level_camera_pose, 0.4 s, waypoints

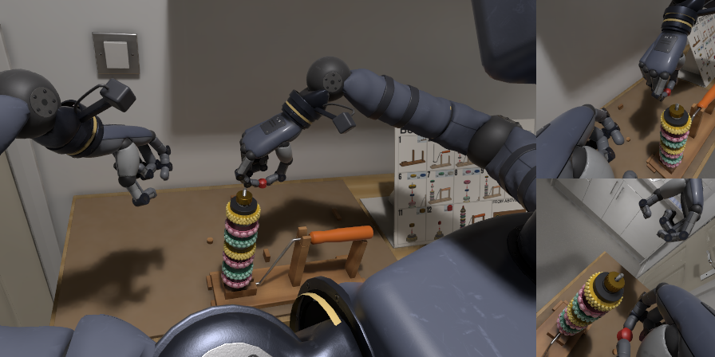R 36 435 582, 0 100 0, -94 0 -34, 3, tips 18 33 106, 18 59 108, 6 44 64, -10 41 57, -22 41 52. L -119 379 475, 45 89 -9, -19 0 -98, 20, tips 17 -23 106, 17 -71 107, 7 -43 74, -10 -40 66, -22 -39 60. Base. Camera 670, 7 58 81, 99 -11 0
R509609395500600500406500466003t500500500i500500500m500500500r500500500l500500500 L470595369545589491481500402020t500500500i500500500m500500500r500500500l500500500 B500500500

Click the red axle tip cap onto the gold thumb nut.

R499598386500600500406500467000t500504498i501493497m500501499r499502498 L470595369545589491481500402019m500500499
